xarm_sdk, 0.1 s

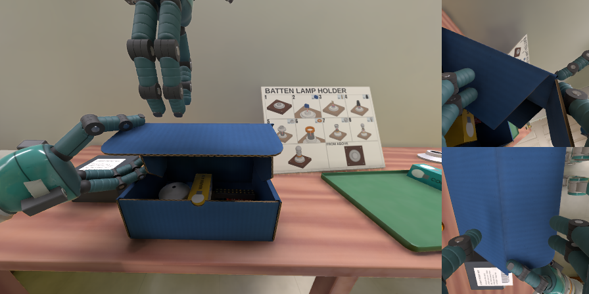R 411 70 240, 2 0 -100, -100 -3 -2, 72, tips 0 -45 146, 12 44 147, -12 43 146. L 431 153 160, 74 -67 10, -33 -23 91, 84, tips 0 51 146, 12 -50 147, -12 -49 147. Base. Head 2 22. Camera 200 3 254, 93 3 -38, 4 -100 0
right.set_servo_cartesian([411.3, 70.0, 240.4, -178.7, 0.0, -88.3])
right.set_gripper_position(483)
right.move_thumb(0.0, -45.1, 145.6)
right.move_index(11.5, 43.7, 146.6)
right.move_middle(-11.5, 43.5, 146.4)
left.set_servo_cartesian([431.1, 153.0, 159.9, 83.8, -23.2, 50.2])
left.set_gripper_position(563)
left.move_thumb(0.0, 50.9, 145.6)
left.move_index(11.5, -50.4, 146.6)
left.move_middle(-11.5, -49.2, 146.8)
base.move(0.0, 0.0, 0.0)
head.move(2.1, 22.1)

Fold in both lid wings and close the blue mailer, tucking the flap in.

right.set_servo_cartesian([411.6, 85.0, 223.4, -179.7, 0.0, -88.8])
right.set_gripper_position(484)
right.move_thumb(0.0, -45.4, 145.6)
right.move_index(11.5, 44.0, 146.6)
right.move_middle(-11.5, 43.3, 146.4)
left.set_servo_cartesian([433.8, 154.0, 152.5, 84.6, -22.4, 50.1])
left.set_gripper_position(463)
left.move_thumb(0.0, 41.5, 146.2)
left.move_index(11.5, -50.1, 146.6)
left.move_middle(-11.5, -55.3, 144.8)
base.move(-0.1, 0.0, 0.0)
